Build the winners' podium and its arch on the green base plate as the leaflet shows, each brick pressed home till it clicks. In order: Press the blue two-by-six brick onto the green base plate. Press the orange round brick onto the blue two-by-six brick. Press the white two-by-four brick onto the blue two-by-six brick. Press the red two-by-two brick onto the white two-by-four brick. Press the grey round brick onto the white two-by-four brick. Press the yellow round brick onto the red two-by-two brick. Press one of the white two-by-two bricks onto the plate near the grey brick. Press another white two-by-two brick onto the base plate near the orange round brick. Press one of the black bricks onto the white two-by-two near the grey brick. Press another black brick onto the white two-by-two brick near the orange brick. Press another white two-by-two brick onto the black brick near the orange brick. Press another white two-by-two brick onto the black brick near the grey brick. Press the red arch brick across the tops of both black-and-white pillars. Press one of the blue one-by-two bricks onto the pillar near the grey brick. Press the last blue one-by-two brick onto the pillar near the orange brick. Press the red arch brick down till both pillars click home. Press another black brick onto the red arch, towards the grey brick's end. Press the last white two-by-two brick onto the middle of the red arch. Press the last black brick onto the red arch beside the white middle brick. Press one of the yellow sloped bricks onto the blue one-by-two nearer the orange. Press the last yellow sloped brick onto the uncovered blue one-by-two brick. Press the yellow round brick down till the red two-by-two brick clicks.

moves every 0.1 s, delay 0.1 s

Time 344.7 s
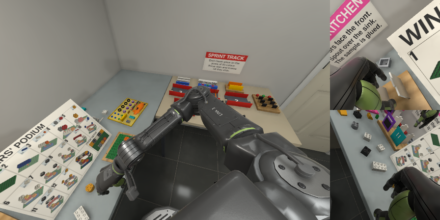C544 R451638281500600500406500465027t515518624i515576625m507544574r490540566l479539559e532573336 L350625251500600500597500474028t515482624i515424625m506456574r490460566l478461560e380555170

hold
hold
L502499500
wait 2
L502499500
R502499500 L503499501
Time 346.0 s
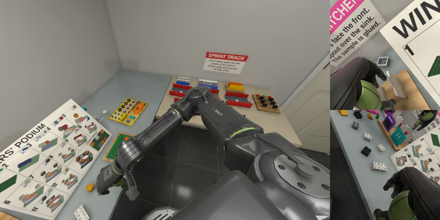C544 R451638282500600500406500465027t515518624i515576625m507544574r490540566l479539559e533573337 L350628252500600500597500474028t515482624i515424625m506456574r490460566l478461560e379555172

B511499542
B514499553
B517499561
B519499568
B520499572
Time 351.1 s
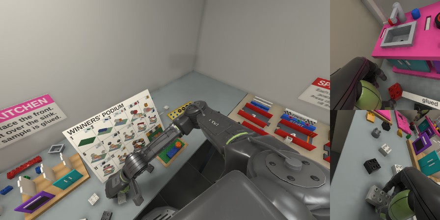C544 R452659282500600500406500466014t515526624i515567625m507544572r490540564l479539558e534587332 L296652232500600500600500494028t515482624i515424625m506456574r490460566l478461560e373562193

Rt504538483m500500497r500500497l501501497
Rm500500497r500500497
Rm500500497r500500497l500500498 L502497499
Rm500500497l500500498
Rm500500497r500501497l500500498 L502498500
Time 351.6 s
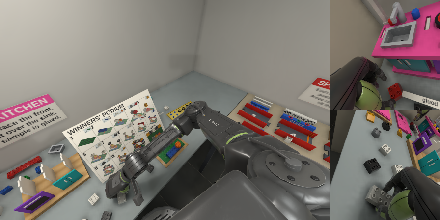C544 R452659282500600500406500466013t515527624i516567625m507544568r490540560l479540554e534587332 L296652232500600500600500494028t515482624i515424625m506456574r490460566l478461560e373562193

hold
Rm500500497l500501498
R501492500 L502506500t501497500i500503500
R501479500501501500500m500501498r499501499l500501499e497487505 L501519500t501488499i501511499m500500498r500500498l501499498
R501473501501505500500e500489505 L501523500t501496500i500504500m500500501r500500501l501500500
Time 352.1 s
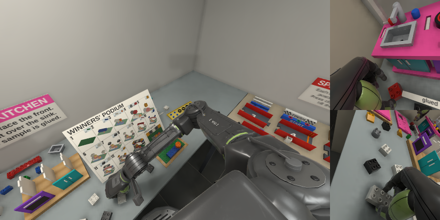C544 R452658282500600500406500466013t515527624i516567625m507544563r490541557l479541551e534586332 L296653232500600500600500494027t515482624i515425625m506456574r490460566l478461560e373563193

R501476503500512500500e505498502 L501516500t500497500i500503500m500500501r500500501
R502480506500517500500r500501499l500501500 L502506500t499499501i499502501l500500501
R503482510500518500500 L502500499t499502500
R503485512500518500500 Li500504500
R503487515500518500500 Lt501486497i502513497m500500499r500500499l500500499
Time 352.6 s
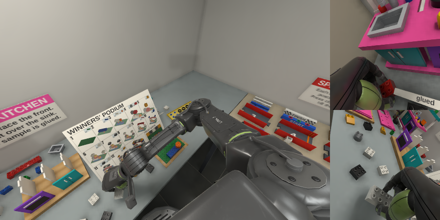C544 R452646284500600500401500488014t515527624i516567625m507545562r490543556l478542551e537585333 L296661232500600500600500494018t515476624i515431626m506456574r490460566l479461560e373567198

R503489517501518500500 L502491500t503471491i504525490m500500497r500500497l500500497
R503491518501518500500 L502477500t505460484i506534483l501500497
R504493518500518500500 L507463502t504463485i506534483m500500497r500500497
R504494518500518500500e502501500 L517454506t504462484i506535483m500500497r500500497l501499497
R504495519501518500500e500501500 L528455511500499499500m500500497
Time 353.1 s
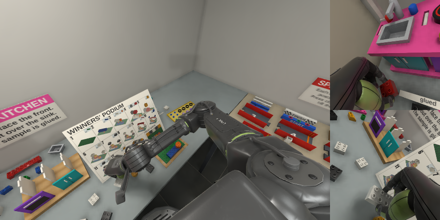C544 R453641294500600500403500522014t515527624i516567625m507545562r490543556l478542551e541587332 L297652233500600500600500494014t515474624i515435625m507456571r490460563l479461557e374562192

R504496519501517500500e500502499 L538463516m500500497r500500497l500500498
R503497519500518500500e499503498 L545471520t505462484m500500497r500500497l500500498
R503497520500518500500 L548477522
R503497520501518500500 L549481522500499499500m500500497r500499497l500499498
R503497520501518500500 L550483522
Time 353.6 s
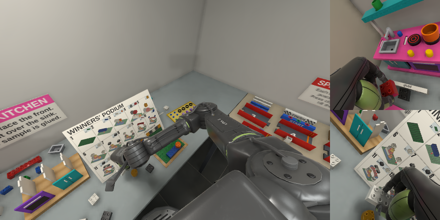C544 R454639305500600500416500554014t515527624i516567625m507545562r490543556l478542551e541589332 L316634242500600500600500495014t514474624i516434625m507456567r490460559l479460553e377556178

R503497519500518500500 L550483522t506462484m500500497l500499499
R503497519500518500500 L551482523
R504497519501517500500 L551482523499499499500m500499498r499499499l500499499
R504497519501517500500e493500500 L550483523e494494518
R503498514500513500500 L550483523e493492522
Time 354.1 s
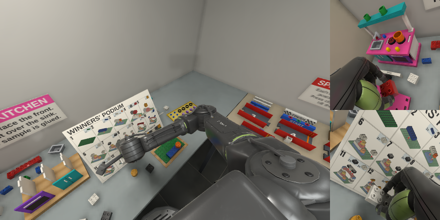C544 R456638316500600500439500579014t515527624i516567625m507545562r490543556l478542551e540591331 L342624254500600501600500497014t514474624i516435625m507456563r490459557l478459552e376555179

R501498506500506500500 L550482522r500498499
L551483522500499499500
L550483522
L550482522499499500500
R502499500 L550482522e497488547
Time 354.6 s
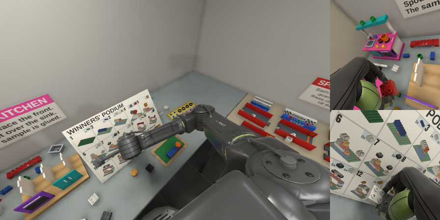C544 R456637319500600500449500586014t515527624i516567625m507545562r490543556l478542551e539590331 L369615267500600501600500498015t514474624i516435625m507455562r490457556l478458551e373551194

L549482523e500487549
L549481523e504485551
L549482522e510477553
L547483521500499500500e517468554
L541484518e520464545
